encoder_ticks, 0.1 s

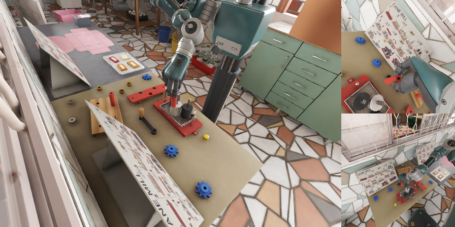R joints 113 28 -113 121 61 -65 90, 491 24 204, 2 0 -100, 98 21 2, 13, tips 15 29 125, 24 56 125, 6 58 126, -10 42 56, -22 42 51. Torso joints 710. Base. Camera 905 317 592, -58 -41 -71, -67 74 11
3335,2371,759,3424,2742,1310,3074,13,15,29,125,24,56,125,6,58,126,-10,42,56,-22,42,51,710,0,0,2048

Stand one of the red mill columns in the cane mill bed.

3356,2289,804,3450,2779,1259,3143,0,16,49,119,22,48,122,6,47,121,-11,42,57,-21,42,51,709,0,0,2048
